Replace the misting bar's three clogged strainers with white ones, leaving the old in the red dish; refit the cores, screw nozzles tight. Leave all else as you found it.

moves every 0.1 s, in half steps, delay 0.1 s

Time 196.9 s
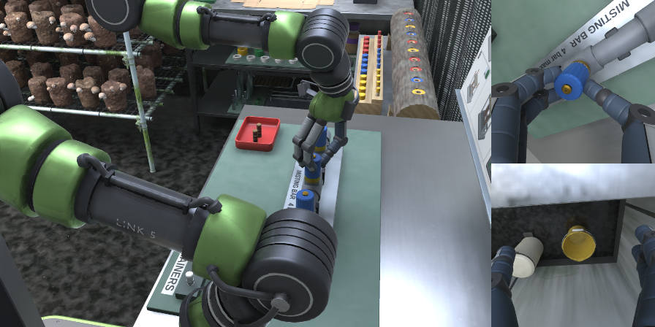C536 R491632325500600500598500479126t500425646i512574647m488574647e429547345 L529625428475596484579529554019t500518643i512480647m488485646e446553454

R495496503 L490498508t500498499i500503499m500502499
Lt500501500i500499500m500499500
L490496508t500502500i500498500m500498500
L491488507t500503500i500497500m500497500
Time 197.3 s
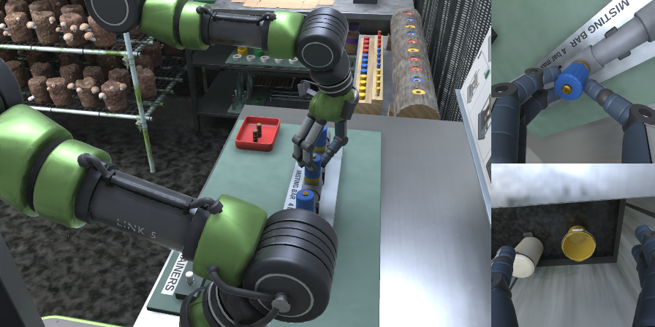C536 R491632325500600500598500479126t500425646i512574647m488574647e429546345 L529625428475596484580529553021t500520644i512479647m488484646e445554454

L493476505t500505500i500495499m500494499
L496460501498500502500t500507501m500493499
L496448499t500505502m500493500
L497452491m500496500
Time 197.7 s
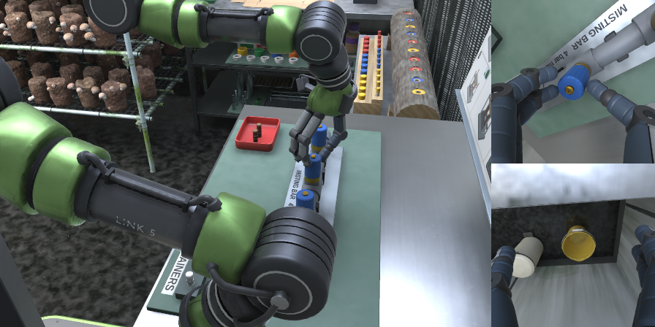C536 R491632325500600500598500479126t500425646i512574647m488574647e430546345 L528622429475595484580530552033t500525644i512474646m488476646e445555455

L495464483m500499501
L490478466500506500500
L485486447500512500500
L481490424500524500500
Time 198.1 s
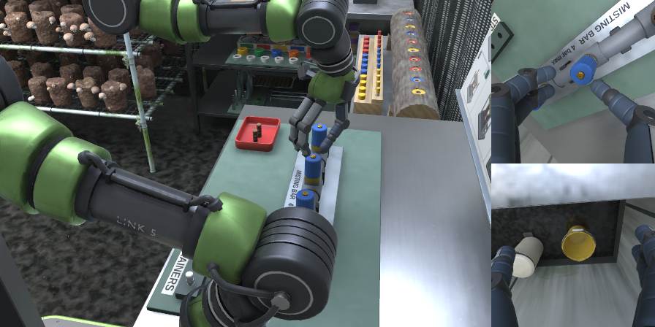C536 R491632325500600500598500479126t500425646i512574647m488574647e430546345 L527616427474595483580531551038t500528646i512473646m488473647e445555454

L478494407500532500500
L476498402500534500500
L478498407500530500500
L482498428500522500500
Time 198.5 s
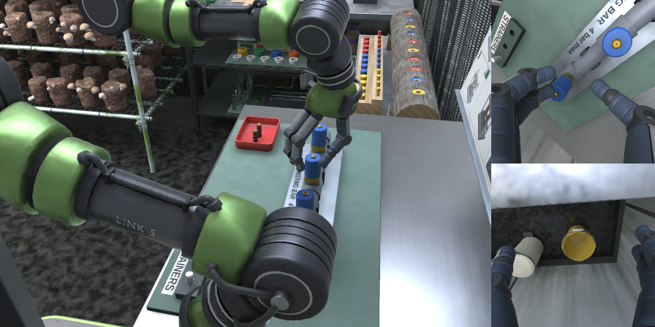C536 R491632325500600500598500479126t500425646i512574647m488574647e430546345 L524615412472595488587531538038t500528646i512473646m488473647e445552447

L486498451500516500500
L492498476
hold
hold
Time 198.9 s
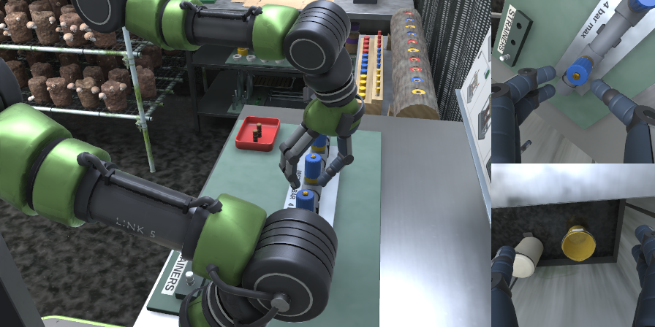C536 R491632325500600500598500479126t500425646i512574647m488574647e430546345 L522615402471595492591530529038t500528646i512473646m488473647e445549442

L496498501
hold
hold
hold
hold
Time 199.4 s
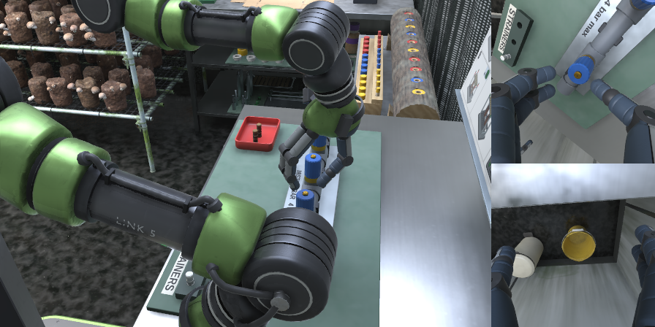C536 R491632325500600500598500479126t500425646i512574647m488574647e430546345 L522615402471595491591531528038t500528646i512473646m488473647e445549442

L500500502
hold
hold
hold
hold
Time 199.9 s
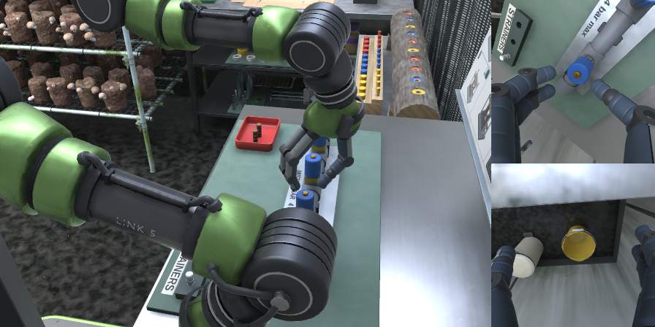C536 R491632325500600500598500479126t500425646i512574647m488574647e430546345 L522615402471595491591531528038t500528646i512473646m488473647e445549441

L495506503
L493518503
L493536503
L495546503
L495546503
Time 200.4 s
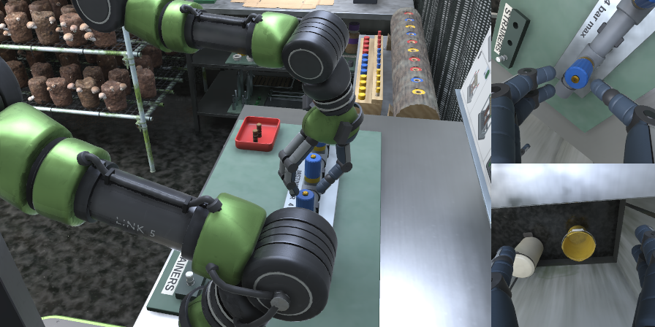C536 R491632325500600500598500479126t500425646i512574647m488574647e430546345 L522619402471595492591531528038t500528646i512473646m488473647e445549441

L496538501498500500500t500496500i500503501m500505500
L498522502t500490500i500510501m500511500
Lt500492498i500505499m500506498
L497500504500500500500t500497500i500503500m500503500
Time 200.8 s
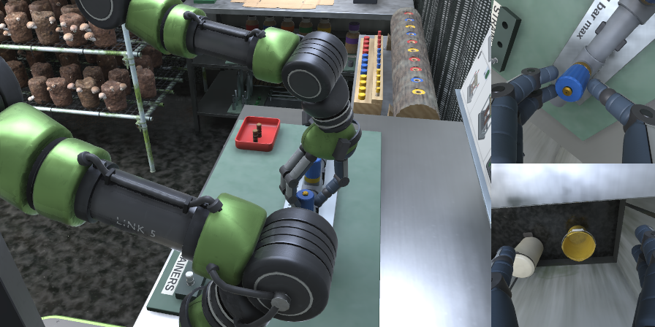C536 R491632325500600500598500479126t500425646i512574647m488574647e430546345 L522625402470595491591531528027t500523646i512478647m488479647e446548441

Lt500495499i500505499m500504499
Lt500484494i500514496m500513496
Lt500474488i500522492m500521492
Lt500472485i500523490m500523490
Lt500473487
hold
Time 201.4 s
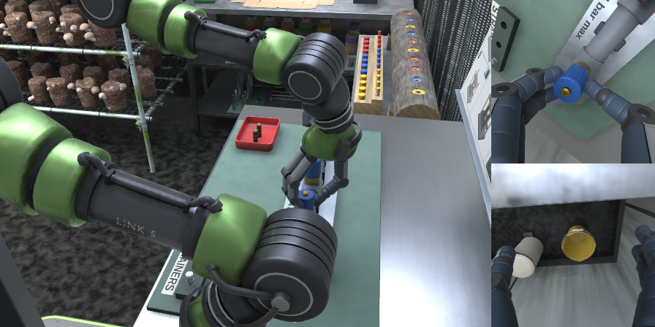C536 R491632325500600500598500479126t500425646i512574647m488574647e430546345 L522626402470595491591531528021t500519644i512480647m488481646e447547441

hold
hold
L493496503500472500500
L493496505500442500500
L491496507500402500500
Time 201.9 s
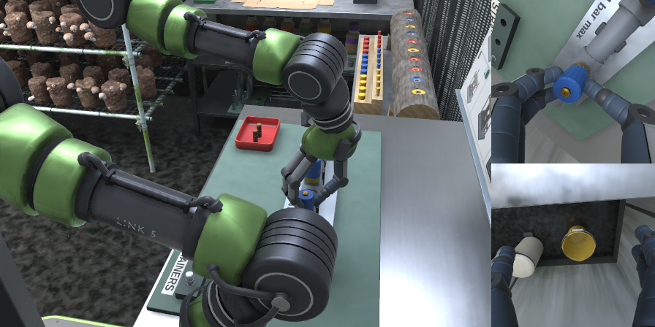C536 R491632325500600500598500479126t500425646i512574647m488574647e430546345 L522626402471595489589531534021t500519644i512481646m488481646e447548441

L491496507500374500500
L489496506500354502500
L489496504500346502500
L487496502500344502500
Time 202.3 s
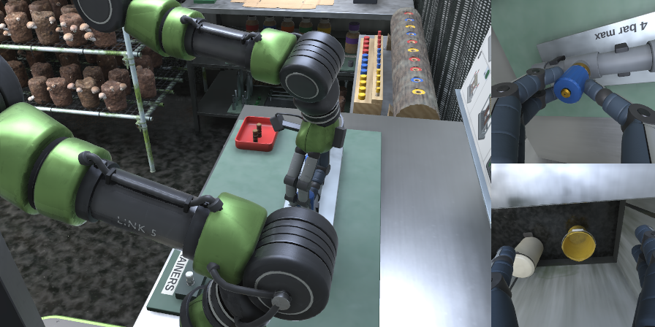C536 R491632325500600500598500479126t500425646i512574647m488574647e430546345 L522626402483595474554531578020t500519644i512481646m488481646e445549442

L488496500500346500500
L488496498500346502500
L490496498500346502500
L490496496500346502500
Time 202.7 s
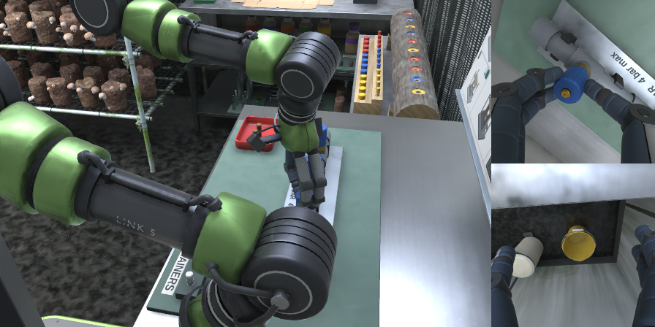C536 R491632325500600500598500479126t500425646i512574647m488574647e430546345 L521626402510595470472531591020t500519644i512481646m488481646e444551442

L493496495500348502500
L495496493500348500500
L497496493498346500500
L497496493498346500500
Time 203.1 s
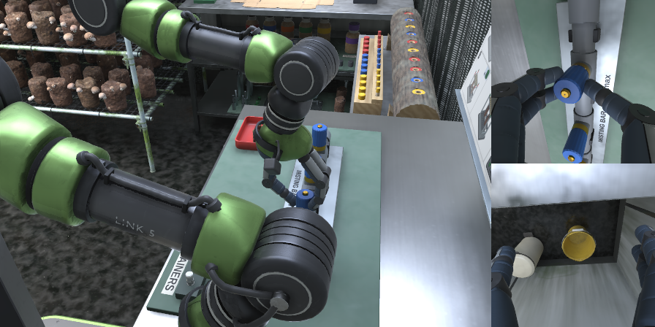C536 R491632325500600500598500479126t500425646i512574647m488574647e430546345 L520625402530595493408531525020t500519644i512481646m488481646e444550442

L499496494498346500500
L501496494498346500500
L503496496498346500500
L504496499498346498500
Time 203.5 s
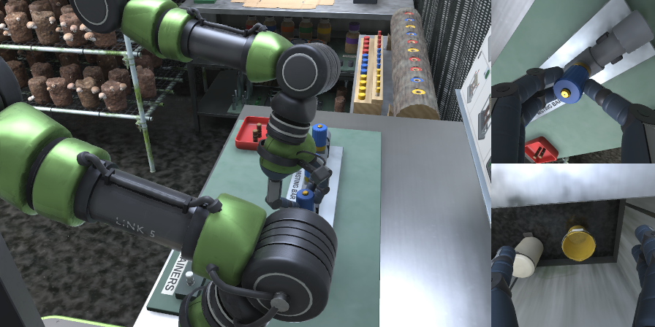C536 R491632325500600500598500479126t500425646i512574647m488574647e430546345 L520625401526595517418531452020t500519644i512481646m488481646e445549441

L504496501498348498500
L504496501500348498500
L504496503500352498500
L503496505500370498500
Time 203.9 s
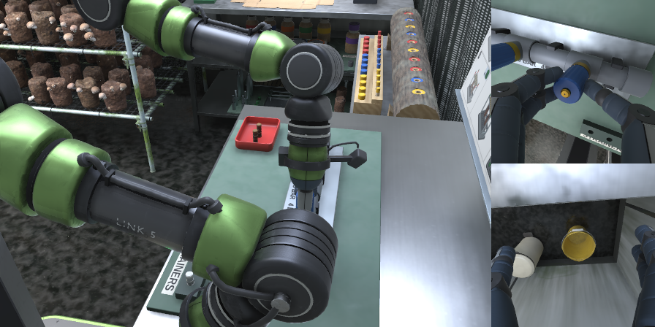C536 R491632325500600500598500479126t500425646i512574647m488574647e430546345 L521625400500595531497531405020t500519644i512481646m488481646e446548440

L501496504500396498500t500481492i500517494m500518493
L499496504500436498500t500493498i500506498m500506498
L497496504500474498500t500501500i500499500m500499500
L495496503500518498500t500502500i500498500m500498500
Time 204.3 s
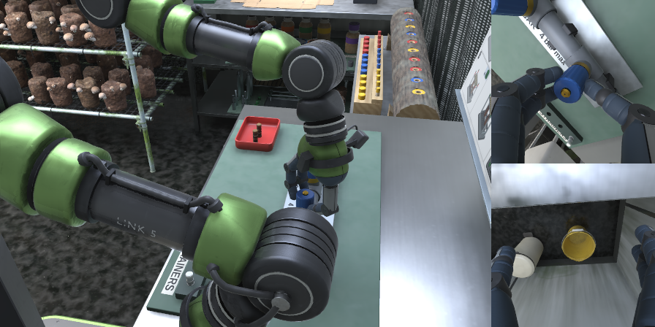C536 R491632325500600500598500479126t500425646i512574647m488574647e430546345 L522625401484595526547531417021t500519644i512481646m488481646e447547440

L494498501502554498500t500503500i500497500m500497500
L491498503502596500500t500503500i500497500m500497500
L489498502500626500500m500497500
L489498504500644500500
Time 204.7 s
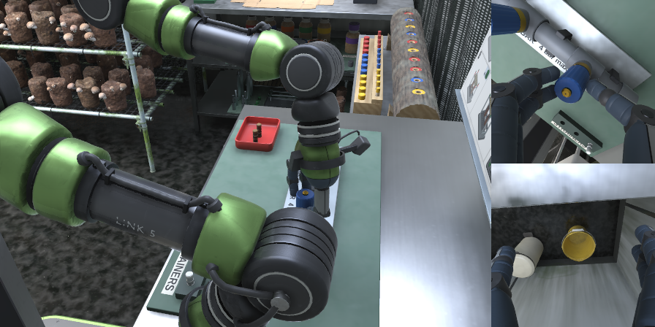C536 R491632325500600500598500479126t500425646i512574647m488574647e430546345 L521625401494595531518532407029t500523644i512477647m488477647e446547440

L487498504498650500500i500498500m500498500
L489498504500652500500
L491498505500652502500
L493498507500652502500t500501501m500499500
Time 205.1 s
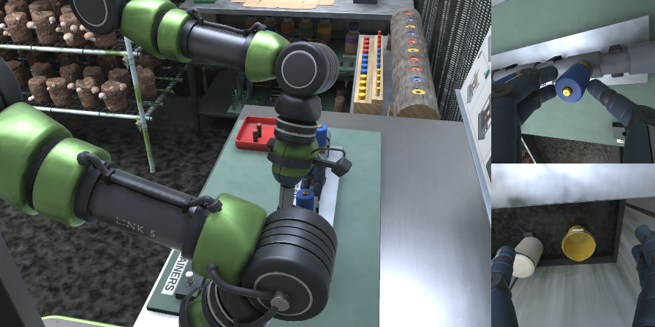C536 R491632325500600500598500479126t500425646i512574647m488574647e430546345 L520625401521595524440532427032t500524644i512475647m488475647e444550441

L494498509500652502500t500502501i500499500
L496498510500652502500t500502501
L496498510500652502500
L499496508500652502500t500501500
